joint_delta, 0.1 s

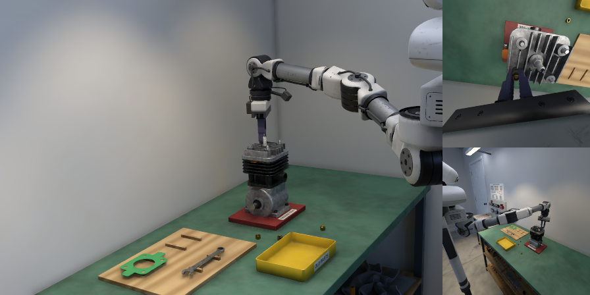R joints 50 106 -98 42 -73 97 150, 838 -329 249, 0 0 -100, -36 93 0, 12. Torso joints 662. Base. Camera -61 1241 680, 54 -80 -25, -84 -55 -6

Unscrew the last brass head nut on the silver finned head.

R500500501501499500489488 B500500500
